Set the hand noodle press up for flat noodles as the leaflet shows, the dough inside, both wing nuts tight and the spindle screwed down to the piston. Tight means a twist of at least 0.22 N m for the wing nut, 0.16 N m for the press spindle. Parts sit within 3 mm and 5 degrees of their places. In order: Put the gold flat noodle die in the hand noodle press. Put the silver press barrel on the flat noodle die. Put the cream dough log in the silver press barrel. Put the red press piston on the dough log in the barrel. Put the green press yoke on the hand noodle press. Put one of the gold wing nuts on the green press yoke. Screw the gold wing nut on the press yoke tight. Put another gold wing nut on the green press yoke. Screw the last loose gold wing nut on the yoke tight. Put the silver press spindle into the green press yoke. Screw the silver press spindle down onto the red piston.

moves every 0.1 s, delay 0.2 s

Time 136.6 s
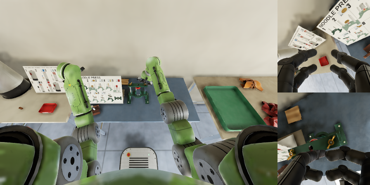C555 R514652380483595526592525470000t500499647i518512608m482511608r482489608e540601288 L386622359446570546559571461028t518522647i518478647m482478647r482522647e441619268 E500554

Rt500499500i500500501m500500501r500500501
Rt502489503i500503511m500503511r500496511
Rt507470507i500520531m500520531r500480531
Rt512449505i500546537m500546537r500454537
Rt514445499i500555526m500556526r500444526
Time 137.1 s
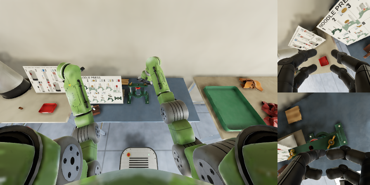C555 R514652380483595526592525470003t501494649i518513615m482513615r482487615e540601288 L386622359446571546559571461028t518522647i518478647m482478647r482522647e441619268 E500554

Rt511456493i500540509m500540509r500460509
Rt506476494
Rt503489495i500508498m500508498r500491498
Rt501496498r500494499
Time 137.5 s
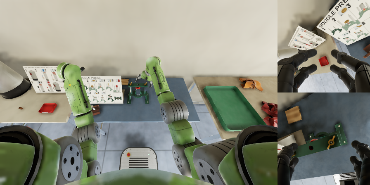C555 R514652380483595526592525470119t516433649i518568648m482568648r482433648e540601288 L386622359446571546559571461028t518522647i518478647m482478647r482522647e441619268 E500554

R501500499500499500500t501502499i500499499m500499499r500502500
R501500500501490497500t500508500i500492500m500491500r500511500
R502500500502479493500t500514500i500488500m500488500r500512500
R502500501503467490500t500511500i500489500m500489500r500511500
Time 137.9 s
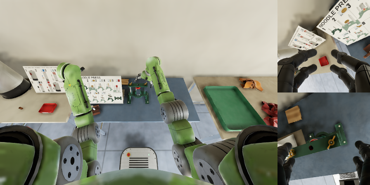C555 R514652380483595525593524471126t518428647i518571647m482571647r482429647e540601288 L386622359446571546559571461028t518522647i518478647m482478647r482522647e441619268 E500554

R502500501503458488500t500508500i500489500m500489500r500511500
R503500502502453487500t500504500i500489500m500489500r500511500
R503500501502451486500t500504500i500489500m500489500r500511500
R503500501501450487500t500505500i500489500m500489500r500511500
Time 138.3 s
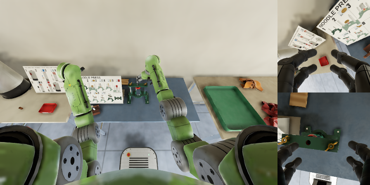C555 R515652381486597521597510521098t518442647i518556647m482556647r482445647e539600291 L386622359446570546559571461028t518522647i518478647m482478647r482522647e441619268 E500554

R503500501501449489500t500508500i500489500m500489500r500511500
R503500502500449490500t500509500i500489500m500489500r500511500
R503500502500449490500t500509500i500488500m500488500r500512500
R503500502499449491500t500509500i500488500m500488500r500512500
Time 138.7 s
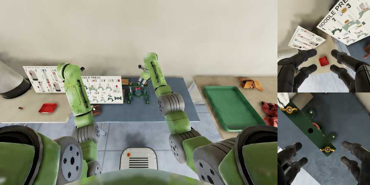C555 R516653381490599513560495580078t518450647i518543647m482543647r482458647e538599297 L386622359446570546559571461028t518522647i518478647m482478647r482522647e441619268 E500554

R503500502498449492500t500509500i500488500m500488500r500512500
R503500501498448493500t500510500i500488500m500487500r500513500
R503501501497449495500t500512500i500487500m500487500r500513500
R503503501497455496500t500512500i500488500m500489500r500507500
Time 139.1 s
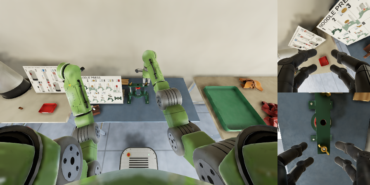C555 R517653382496600506491494599052t518461647i518529647m482529647r482471647e536597303 L386622359446570546559571461028t518522647i518478647m482478647r482522647e441619268 E500554

R503505501498464497500t500513500i500494500m500494500r500506500
R502509500499477498500t500513500i500496500m500496500r500504500
R502511499499489499500t500504499i500493498m500493498r500508498
R501510498500496500500t500511496i500478492m500479492r500521492
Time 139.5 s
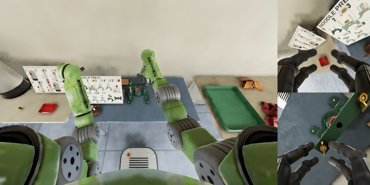C555 R518655383499600500436499577025t518476647i518518647m482518647r482482647e535596307 L386622359446571546559571461028t518522647i518478647m482478647r482522647e441619268 E500554

R501508498500498500500t500505500i500495500m500495500r500505500
R501505498t500503501i500499502m500499502r500501502
Rt500501502i500506503m500506503r500495503
Rt500504501r500496501
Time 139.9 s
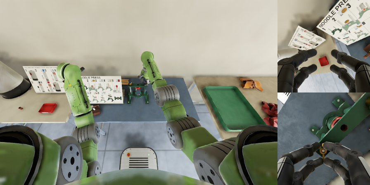C555 R518659383500600500431500573006t518486646i518508645m482508645r482491645e535597308 L386622359446570546559571461028t518522647i518478647m482478647r482522647e441619268 E500554

Rt500505500r500497500
Rt500506500
Rt500506500
Rt500503500
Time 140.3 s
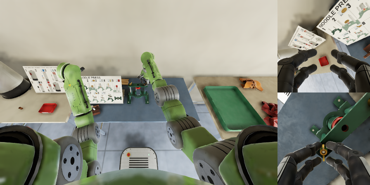C555 R518660383500600499431501573007t518490647i518512647m482512647r482487647e535598308 L386622359446571546559571461028t518522647i518478647m482478647r482522647e441619268 E500554

Rt500510495i500484493m500484493r500516494
Rt500519488i500470483m500470483r500529484
Rt500526482i500464475m500464475r500536476
Ri500466477m500467477r500531479
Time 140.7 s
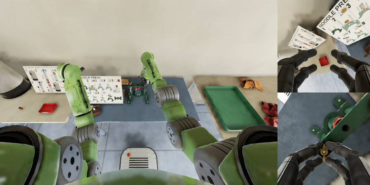C555 R518660383500600499431500573000t518493647i518508646m482508645r482493645e534598308 L386622359446570546559571461028t518522647i518478647m482478647r482522647e441619268 E500554

Rt500525484i500467478m500468479
Rr500530480
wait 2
R500498499500508500500
R500498499500515500500
R500498499501519500500
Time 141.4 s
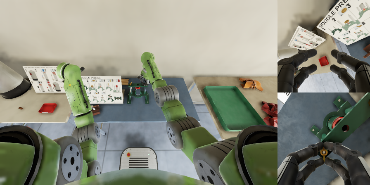C555 R518660383500600499431501573000t518494646i518507645m482507645r482494644e534598308 L386622359446570546559571461028t518522647i518478647m482478647r482522647e441619268 E500554

R501498499501519500500
R501498499500519500500
R501498499500519500500
R501498499500519500500
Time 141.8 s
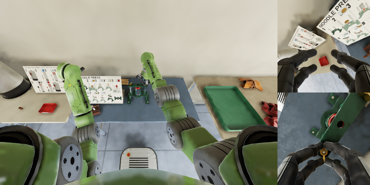C555 R518660383500600500449500586000t518493646i518507645m482507645r482494644e534597307 L386622359446570546559571461028t518522647i518478647m482478647r482522647e441619268 E500554

R501498499500518500500t500525485i500469480
R501498499500512500500
hold
hold
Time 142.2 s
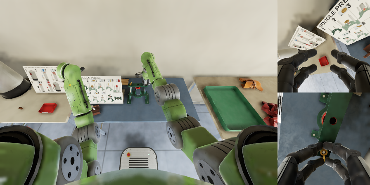C555 R518660383500600499473501596000t518493646i518506644m482508645r482494644e535595308 L386622359446571546559571461028t518522647i518478647m482478647r482522647e441619268 E500554

R501498499501507501500
R501498499501514500500
R501498499500517500500
R501498499500518500500
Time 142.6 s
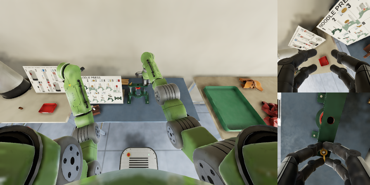C555 R518660383500600499479501598000t518492646i518505644m482508645r482494644e535595308 L386622359446571546559571461028t518522647i518478647m482478647r482522647e441619268 E500554

R501498499500518500500t501526483i500471481m500466477r500528481
R501498499501517500500
R501498499501511500500
Rt501528483i500474482m500465477r500527482
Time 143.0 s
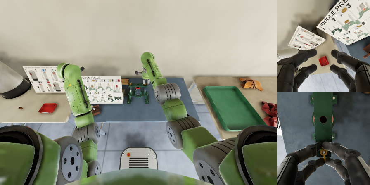C555 R518660383500600499502501600000t518491646i518504644m482509645r482496644e535593308 L386622359446571546559571461028t518522647i518478647m482478647r482522647e441619268 E500554

hold
R501498499500502500500
hold
hold
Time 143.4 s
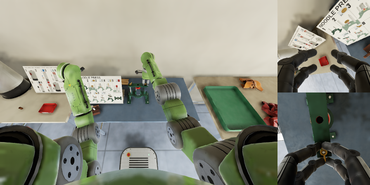C555 R518660383500600500510500599000t518490646i518504644m482509645r482496644e535593307 L386622359446571546559571461028t518522647i518478647m482478647r482522647e441619268 E500554

Rt501522488i500480488m500472484r500520488
Rt500508497i500493497m500490496r500507497
Rt500499500i500501500m500500501r500499500
Rt500499500i500501500m500501500
Rt500499499i500502499m500501499r500499499
Rt500499499i500502500m500502499r500499499
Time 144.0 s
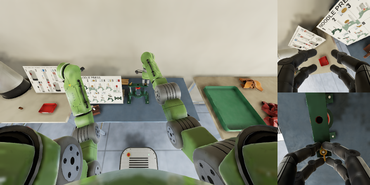C555 R518660383500600500511500599001t517488647i518505645m482511646r482494645e535593308 L386622359446570546559571461028t518522647i518478647m482478647r482522647e441619268 E500554

Rt500497499i500507500m500504499r500495500
Rt501497500i500508502m500505501r500492502
Rt501497500i500508502m500503501
Rt501499500r500495502
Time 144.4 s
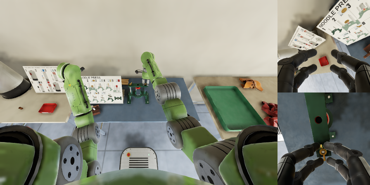C555 R518660383500600500512500599008t517485646i518509644m482514645r482491644e535593308 L386622359446571546559571461028t518522647i518478647m482478647r482522647e441619268 E500554

Ri500503501
hold
Rr500499500
Ri500501500
hold
R501498498 L501500498
R502492498 L501507497497502499500
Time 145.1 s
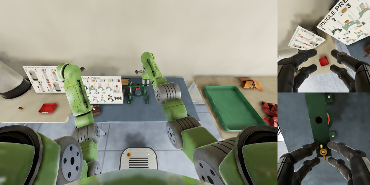C555 R518660383500600500512500599017t518483646i518516646m482516646r482484646e535593308 L386622359446571546559571461028t518522647i518478647m482478647r482522647e441619268 E500554

R503485499501501499500 L502515495493504497500
R509479501503502497500 L503525493490506496500
R517477502506503494500t500497500i500504500m500504500r500496500 L504532492488507495500
R526479504509505491500t500491500i500509500m500509500r500491500 L504538491486509493500
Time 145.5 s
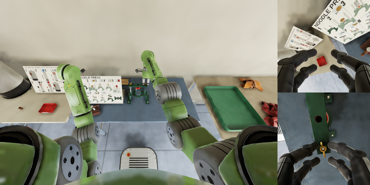C555 R518656383501600501513499599017t518483646i518516646m482516646r482484646e535592307 L387627358450575543559567455028t518522647i518478647m482478647r482522647e441619268 E500554

R533483504511507489500t500489500i500511500m500511500r500489500 L504539491485510492500
R539485505513508488500t500492500m500509500e503505493 L504541491486510492500e494504506
R543485504513508487500 L504542491486510492500
R546485503514507487500 L504545491487511492500
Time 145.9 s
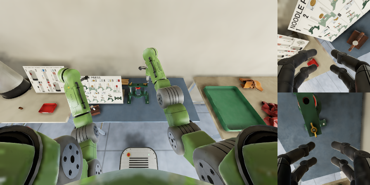C555 R530648386514598513520484597035t518474646i518525646m482525646r482475646e536593303 L388643355462586533558550435028t518522647i518478647m482478647r482522647e440620268 E500554

R547485502515507488500 L504544491488511491500
R546485502515507488500 L504543490488511491500
R544486503515507488500 L504540491488511491500
R541487503515506489500 L502538492489511490500
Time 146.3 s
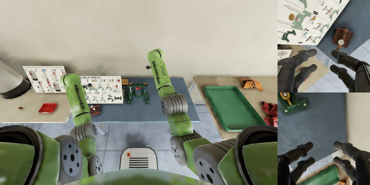C555 R549642388533590530525462589040t518472646i518528646m482528646r482473646e540598295 L390662351477595520551530419028t518522647i518478647m482478647r482522647e437621270 E500554

R536487503515506490500 L501536493490511490500
R529489502512505491500 L501534493491511491500
R522492502510503493500 L502531493492509492500
R512496500 L502525495495506494500
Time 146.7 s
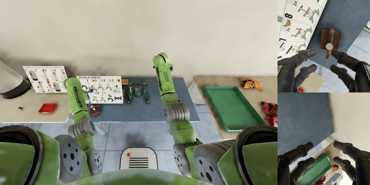C555 R565636390548576543525441577040t518472646i518528646m482528646r482472646e544605289 L391678348492599507540509409028t518522647i518478647m482478647r482522647e433622275 E500554

R504498499502501498500 L501518497498504497500
L500509498499502499500
hold
L501499499
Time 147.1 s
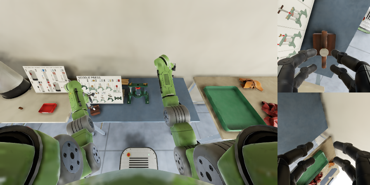C555 R570634390553571546523435572040t518472646i518528646m482528646r482472646e545608286 L391688346500600500532500405028t518522647i518478647m482478647r482522647e430622278 E500554

hold
L501500499
L502505500
L503512500
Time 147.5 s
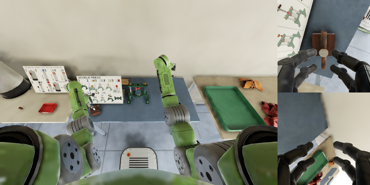C555 R570634390553571546523435572040t518472646i518528646m482528646r482472646e545608286 L391689346500600500532500405028t518522647i518478647m482478647r482522647e430622278 E500554

L504518500
L503521500501501500500t500496500i500504500m500503500r500497500
L503517499t500494500i500506500m500505500r500495500
L502511499501500500500t500494500m500505500r500495500
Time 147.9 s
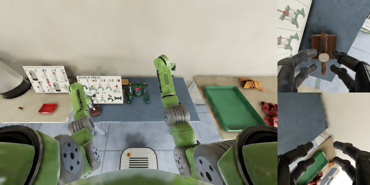C555 R570634390553571546523435572040t518472646i518528646m482528646r482472646e545608286 L392694346500600500532500405027t518522647i518478647m482478647r482522647e430623279 E500554

L501505499500499500500t500494500i500506500m500505500r500495500
Lt500494500i500506500m500505500r500495500
Lt500494500i500506500m500505500r500495500
Lt500499500i500501500m500505500r500495500
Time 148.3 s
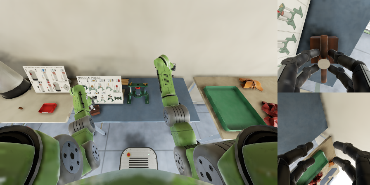C555 R570634390553571546523435572040t518472646i518528646m482528646r482472646e545608286 L393699346500600500532500405013t518514647i518485647m482484647r482516647e430625279 E500554

Li500501499m500501500r500498500
Lt500488494i500518492m500515493r500485493
Lt500477488i500532483m500529484r500472484
Lt500470483i500540474m500538475r500463475
Lt500472484i500539475r500464477
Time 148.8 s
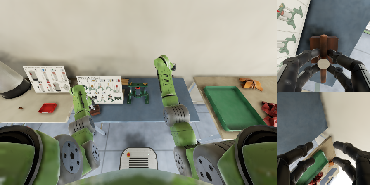C555 R570634390553571546523435572040t518472646i518528646m482528646r482472646e544608286 L393699346500600500532500405010t518512647i518486647m482487647r482513647e430625279 E500554

Lm500536477
L501497498r500465478
L501496498
L500497499
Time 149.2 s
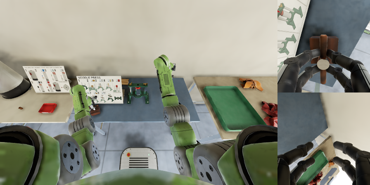C555 R570634390553571546523435572040t518472646i518528646m482528646r482472646e545608286 L393699346500600500532500405007t518510646i518488647m482488646r482511645e430625279 E500554

hold
hold
hold
L501493499
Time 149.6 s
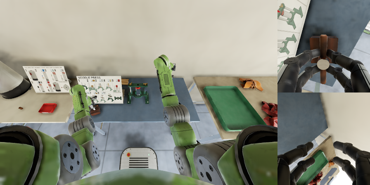C555 R570634390553571546523435572040t518472646i518528646m482528646r482472646e545608286 L393699346500600500532500405007t518510646i518488647m482488646r482511645e430625279 E500554

L501486499
L501479499
L501475498
L503473499
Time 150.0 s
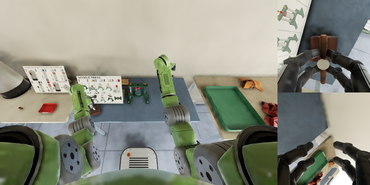C555 R570634390553571546523435572040t518472646i518528646m482528646r482472646e545608286 L393695346500600500532500405007t518510646i518488647m482488646r482511645e430624278 E500554

L506473502
L517476506500501500500
L528478511
L540480515500504500500
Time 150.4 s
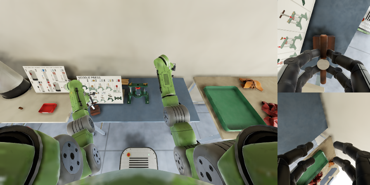C555 R570634390553571546523435572040t518472646i518528646m482528646r482472646e545608286 L394685347500600501532501405007t518510646i518488647m482488646r482511645e431621278 E500554

L548480516500507500500
L553479514500512500500
L554477511499516500500
L553476509499518499500
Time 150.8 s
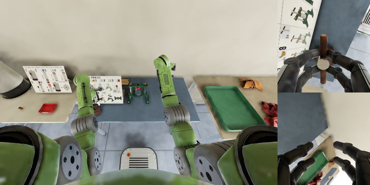C555 R570634390553571546523435572040t518472646i518528646m482528646r482472646e545608286 L411677353499600501525501403007t518510646i518488647m482488646r482511645e436618279 E500554

R501499498 L553476509500518499500e517492506
L553476509500519499500e517493508
L553476509500519500500
L553475510500519500500
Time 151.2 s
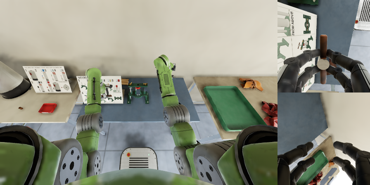C555 R570634390553571546523435572040t518472646i518528646m482528646r482472646e544608286 L433668357499600501501501400007t518510646i518488647m482488646r482511645e444615280 E500554

L553476509499519499500
L553476509499519499500
L552476509500519499500
L552476509500518500500
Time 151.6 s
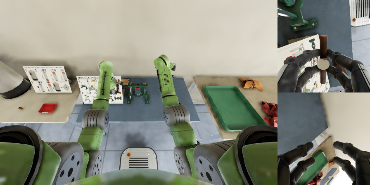C555 R570634390553571546523435572040t518472646i518528646m482528646r482472646e544608286 L454658361500600500474500404007t518510646i518488647m482488646r482511645e451611284 E500554

L552475509500518500500
L551476511500518499500
Re500498502 L549476514500517499500e523482524
L545476521500515499500
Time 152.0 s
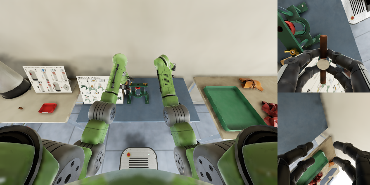C555 R570634390553571546523435572040t518472646i518528646m482528646r482472646e544608286 L476649365499600500449500414007t518510646i518488647m482488646r482511645e460603290 E500554

L540477528501513500500
L533481532501510500500
L526486530501508499500
L517493521501505499500
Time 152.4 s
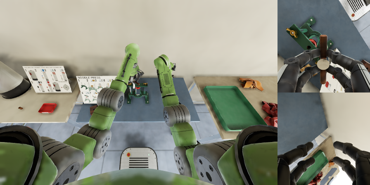C555 R569634390553571546523435572040t518472646i518528646m482528646r482472646e544607286 L494640375499600500433499426007t518510646i518488647m482488646r482511645e470594301 E500554

L508499511
L502502503i500539474r500466479
hold
hold
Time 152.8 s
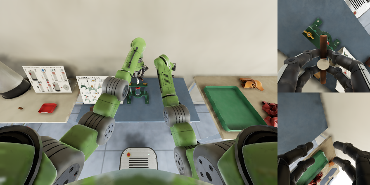C555 R569634390553571546523435572040t518472646i518528646m482528646r482472646e544607285 L501638382499600499428499430007t518510646i518488647m482488646r482511645e475585309 E500554

hold
hold
hold
L498499498
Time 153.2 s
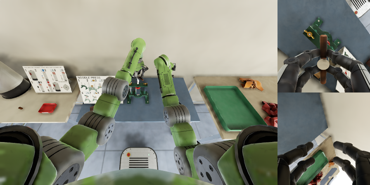C555 R569634390553571546523435572040t518472646i518528646m482528646r482472646e544607286 L501638383500600500428500430007t518510646i518488646m482488646r482511645e475586310 E500554

L497500497
hold
hold
hold
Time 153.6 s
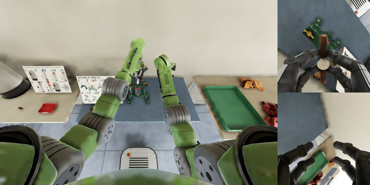C555 R569634390553571546523435572040t518472646i518528646m482528646r482472646e544607286 L500639382500600500428500430007t518510646i518488646m482488646r482511645e475586310 E500554

L500499499
L500500498
L500501498
L500503497
L500503498
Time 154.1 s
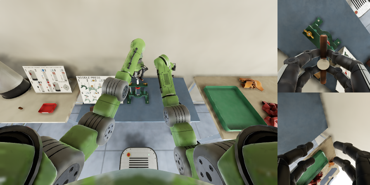C555 R569634390553571546523435572040t518472646i518528646m482528646r482472646e544607286 L500639383500600500428500430007t518510646i518488646m482488646r482511645e475586310 E500554

L499503498
L499501498
hold
hold
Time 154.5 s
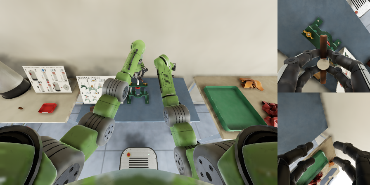C555 R569634390553571546523435572040t518472646i518528646m482528646r482472646e544607286 L501640382500600500428500430007t518510646i518488646m482488646r482511645e475587310 E500554

L499500498500507500500
L499501498500525500500
L499501498500542500500
L500502498500550500500
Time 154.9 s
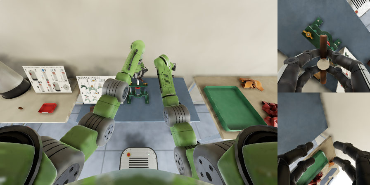C555 R569634390553571546523435572040t518472646i518528646m482528646r482472646e544607286 L501641382500600500426500433007t518510646i518488646m482488646r482511645e475588309 E500554

L501502497500552500500i500538476r500464477
L501501497500552500500
L501501497500552500500
L501501497500552500500
